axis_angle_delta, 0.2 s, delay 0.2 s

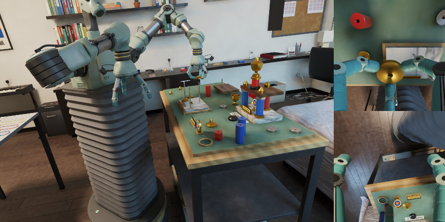R 354 -146 234, 0 0 -100, 0 100 0, 142, tips 0 -82 147, 71 41 147, -71 41 147. L 392 440 172, 0 1 -100, 94 -34 0, 41, tips 0 30 133, 24 -13 132, -24 -13 132. Base. Camera 922 -700 463, -54 76 -37, 84 54 -10

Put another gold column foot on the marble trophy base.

right position: 0.0 -0.1 0.0; rotation: 0.94 0.34 -0.01 0.1
left position: 3.5 -7.9 1.7; rotation: -0.94 -0.33 -0.10 0.4; gripper: 2.6; thumb: 0.0 -0.4 -0.2; index: -0.7 0.3 -0.3; middle: 0.8 0.3 -0.3
base: 0.0 0.0 0.0
